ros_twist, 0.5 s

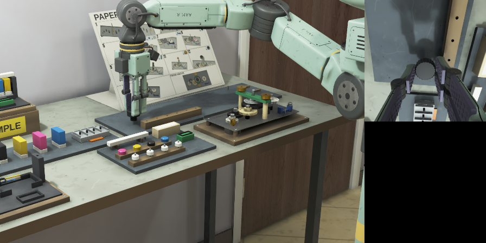R 745 272 62, 0 0 -100, -100 -8 0, 32. Base. Camera -505 1156 570, 72 -61 -34, -64 -77 1

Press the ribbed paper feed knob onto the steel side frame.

twist: {linear: {x: -0.104, y: -0.151, z: 0.063}, angular: {x: 0.00, y: 0.00, z: 0.00}}
gripper: {position: 0.000}
cmd_vel: {linear: {x: 0.000, y: 0.000}, angular: {z: 0.000}}
